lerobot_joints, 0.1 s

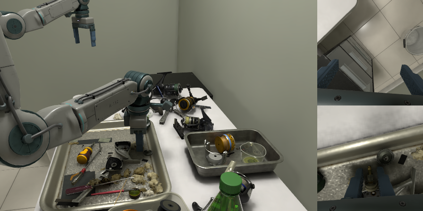R joints -5 18 98 18 -92 56, 415 -360 20, 0 0 -100, -80 -60 0, 24. L joints 44 0 63 0 -107 0, 724 240 223, 0 0 -100, 0 100 0, 110. Torso joints 877. Camera -113 -814 490, 73 53 -43, 58 -81 0
{"right_j1.pos": -5.5, "right_j2.pos": 18.2, "right_j3.pos": 97.8, "right_j4.pos": 18.0, "right_j5.pos": -91.9, "right_j6.pos": 55.9, "right_grip.pos": 22, "left_j1.pos": 44.4, "left_j2.pos": 0.0, "left_j3.pos": 62.5, "left_j4.pos": -0.1, "left_j5.pos": -106.9, "left_j6.pos": 0.0, "left_grip.pos": 100, "t1.pos": 876.5}

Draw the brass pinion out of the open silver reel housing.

{"right_j1.pos": -5.6, "right_j2.pos": 17.9, "right_j3.pos": 97.5, "right_j4.pos": 17.7, "right_j5.pos": -91.4, "right_j6.pos": 55.7, "right_grip.pos": 22, "left_j1.pos": 44.4, "left_j2.pos": 0.0, "left_j3.pos": 62.5, "left_j4.pos": -0.1, "left_j5.pos": -106.9, "left_j6.pos": 0.0, "left_grip.pos": 100, "t1.pos": 876.6}
